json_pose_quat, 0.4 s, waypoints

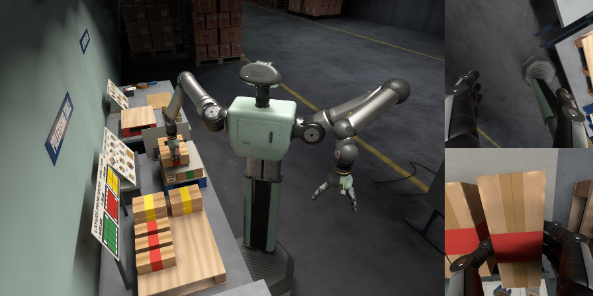R -172 -626 257, 0 0 -100, 82 57 0, 66, tips 0 -44 145, 23 40 147, 0 40 147, -23 40 146. L 330 353 552, 0 0 -100, 0 -100 0, 126, tips 0 76 145, 23 -74 147, 0 -74 147, -23 -74 147. Base. Camera 1247 195 1364, -79 -26 -55, -30 95 -3
{"right": {"position": [-0.172, -0.626, 0.257], "rotation": [0.001, 0.466, 0.885, 0.000], "gripper": 0.066, "thumb": [0.000, -0.044, 0.145], "index": [0.023, 0.040, 0.147], "middle": [0.000, 0.040, 0.147], "ring": [-0.023, 0.040, 0.146]}, "left": {"position": [0.330, 0.353, 0.552], "rotation": [0.000, -1.000, 0.000, 0.000], "gripper": 0.126, "thumb": [0.000, 0.076, 0.145], "index": [0.023, -0.074, 0.147], "middle": [0.000, -0.074, 0.147], "ring": [-0.023, -0.074, 0.147]}, "base": [0.000, 0.000, 0.000]}

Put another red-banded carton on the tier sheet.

{"right": {"position": [-0.176, -0.627, 0.240], "rotation": [0.001, 0.466, 0.885, 0.004], "gripper": 0.051, "thumb": [0.000, -0.027, 0.143], "index": [0.023, 0.030, 0.146], "middle": [0.000, 0.030, 0.146], "ring": [-0.023, 0.030, 0.145]}}
